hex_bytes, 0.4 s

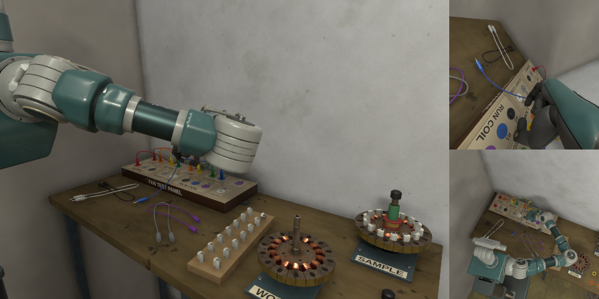R -141 319 933, 0 96 28, -86 -14 48, 12, tips 17 28 106, 17 66 108, 6 43 74, -10 41 66, -21 39 60. Base. Camera 439, -1 28 96, 100 3 0

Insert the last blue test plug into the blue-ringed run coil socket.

9CC9D27E5860B119DADF5800800800800800800800800800800800800800800800800800800
